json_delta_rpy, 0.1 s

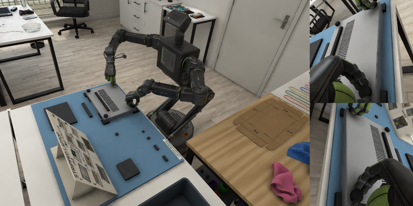R 472 -146 60, 0 0 -100, 45 89 0, 18, tips 15 30 124, 23 64 125, 6 63 126, -9 40 63, -21 39 57. L 468 150 59, 0 1 -100, -50 86 1, 18, tips 16 -31 124, 24 -64 126, 6 -65 125, -10 -40 62, -21 -39 57. Base. Camera 983 1070 954, -46 -62 -64, -83 55 7

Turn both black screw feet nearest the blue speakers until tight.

{"right": {"rotation": {"roll": -0.1, "pitch": 0.0, "yaw": -8.8}, "grip": 0.04, "index": {"index_x": -0.2, "index_y": -0.9, "index_z": 0.0}, "ring": {"ring_x": 0.0, "ring_y": -0.1, "ring_z": -1.4}}, "left": {"position": {"x": 0.3, "y": -0.1, "z": 0.0}, "rotation": {"roll": -0.1, "pitch": -0.1, "yaw": -8.4}, "grip": 0.04, "ring": {"ring_x": 0.0, "ring_y": 0.0, "ring_z": -1.2}}}
